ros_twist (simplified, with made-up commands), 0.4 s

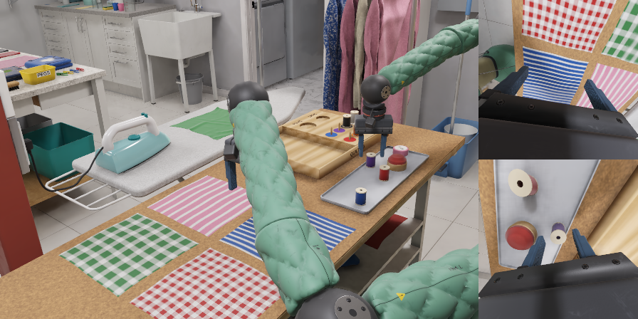R 618 -143 51, 0 -1 -100, 87 50 0, 54. L 639 451 181, 0 -1 -100, 100 -5 0, 110. Base. Camera 52 1203 706, 58 -70 -42, -79 -62 -5

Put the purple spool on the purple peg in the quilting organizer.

right_twist: {linear: {x: -0.001, y: 0.002, z: -0.050}, angular: {x: 0.00, y: 0.00, z: 0.00}}
right_gripper: {position: 0.054}
left_twist: {linear: {x: 0.000, y: 0.000, z: 0.000}, angular: {x: 0.00, y: 0.00, z: 0.00}}
left_gripper: {position: 0.110}
cmd_vel: {linear: {x: 0.000, y: 0.000}, angular: {z: 0.000}}
